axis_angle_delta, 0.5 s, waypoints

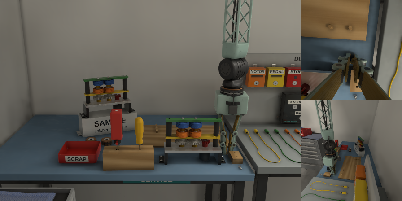R 660 -26 -6, 0 0 -100, -55 -83 0, 9. Camera -236 840 563, 84 -47 -29, -49 -87 0

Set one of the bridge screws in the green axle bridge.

position: 0.0 0.0 3.2; rotation: -0.62 0.57 0.54 0.1; gripper: 0.0
